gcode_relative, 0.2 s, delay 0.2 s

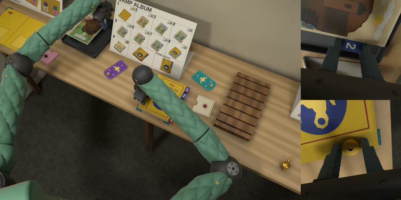R 730 1 38, 0 0 -100, -100 0 0, 33. L 1018 412 66, 0 -1 -100, 100 -5 0, 31. Base. Camera 229 -347 1193, 39 25 -89, 49 -87 -3

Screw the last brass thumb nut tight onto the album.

T1 G91 G1 X0.0 Y-0.4 Z0.2 A0.4 B0.4 C20.4 S33.3
T2 G91 G1 X0.0 Y0.0 Z0.0 A0.0 B0.0 C0.0 S0.0
